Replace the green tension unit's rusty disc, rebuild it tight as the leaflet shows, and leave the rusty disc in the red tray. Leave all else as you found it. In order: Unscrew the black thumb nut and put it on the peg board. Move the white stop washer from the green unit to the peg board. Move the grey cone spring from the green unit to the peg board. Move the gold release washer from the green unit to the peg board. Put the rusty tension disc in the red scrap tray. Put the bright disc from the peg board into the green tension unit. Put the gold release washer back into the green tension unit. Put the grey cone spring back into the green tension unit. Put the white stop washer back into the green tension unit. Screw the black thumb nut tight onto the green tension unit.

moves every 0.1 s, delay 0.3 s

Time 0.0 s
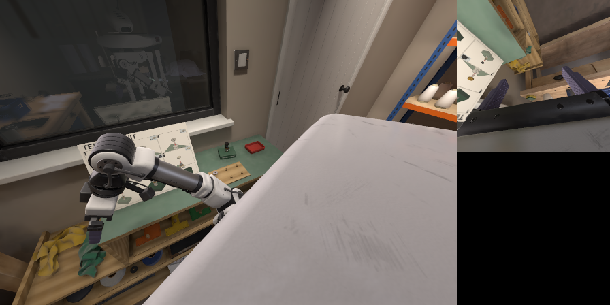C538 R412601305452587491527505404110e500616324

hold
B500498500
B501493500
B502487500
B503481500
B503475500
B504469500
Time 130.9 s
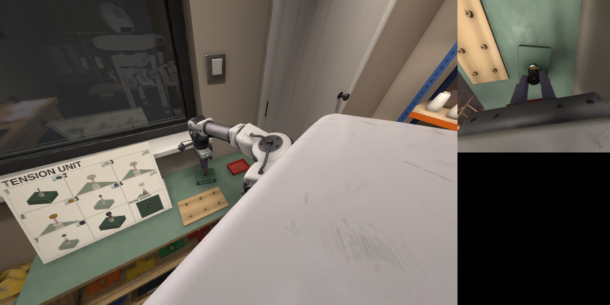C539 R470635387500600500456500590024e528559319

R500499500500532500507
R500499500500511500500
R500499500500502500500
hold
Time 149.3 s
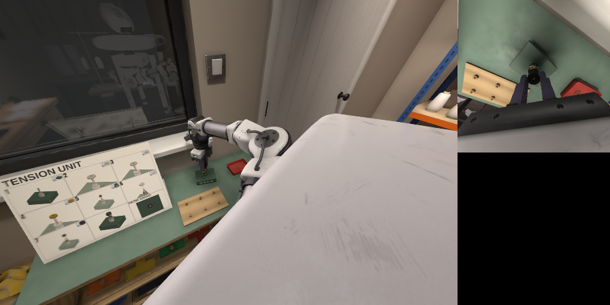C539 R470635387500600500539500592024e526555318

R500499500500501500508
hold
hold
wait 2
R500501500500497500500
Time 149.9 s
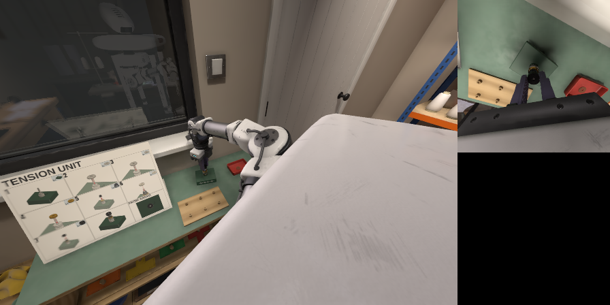C539 R470635387501600500543500590029e526555318

R500501500500478500500
R500500499500457500500
R500500499500447500500
R501500500500446500500
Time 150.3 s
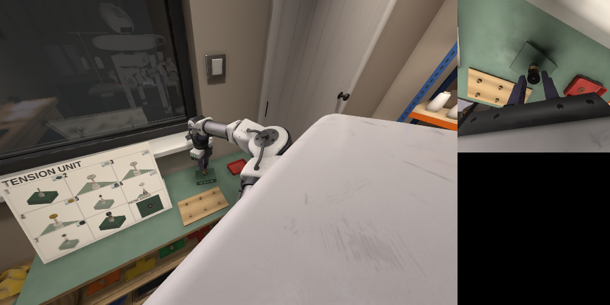C539 R470635387501600500538500592031e526555318

R500500501500446500500
R500500500500446500500
R500500500500446500500
R501501500500449500500
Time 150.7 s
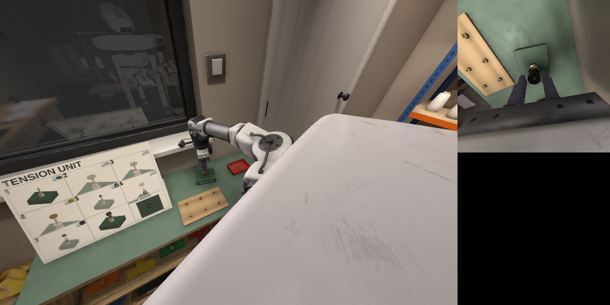C539 R470635386500600500462500593031e528559318

R500500500500468500500
R500500500
hold
R500500500500500500481
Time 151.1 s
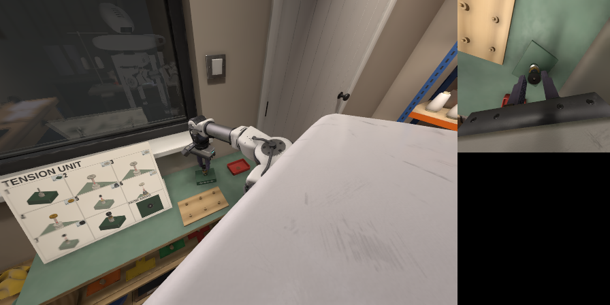C539 R470635387500600500409500541031e529562319

hold
hold
hold
R501500500500504500500
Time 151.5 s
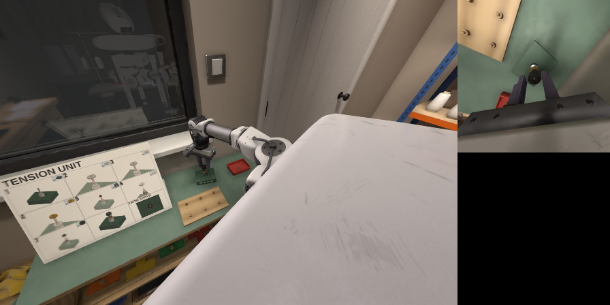C539 R470635386500600500407500538030e530563319

R501500500500523500500e500500500
R500500500500544499500
R500500500500554499500
R500500500500556500500
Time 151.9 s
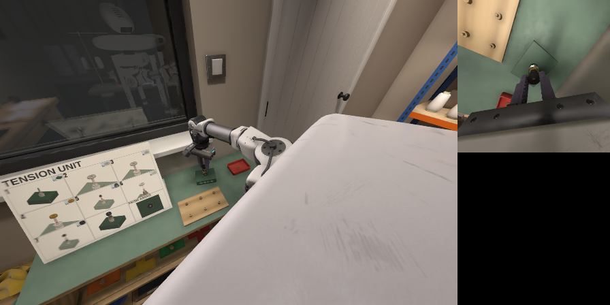C539 R470635387500600500410500543023e530563319

R500500499500555500500
R500500499500556500500
R501500500500556500500
R501500500500552500500
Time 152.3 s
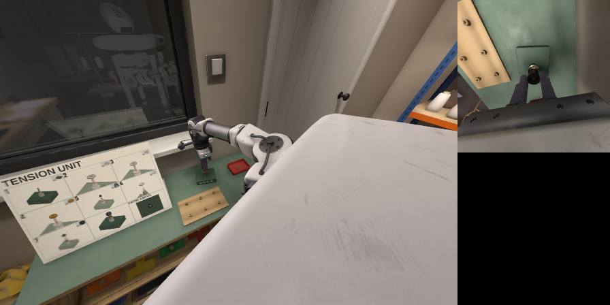C539 R470635387500600500466500594025e528560319

R500499500500533500500
R499499500500512500500
R499499500500503501500
hold
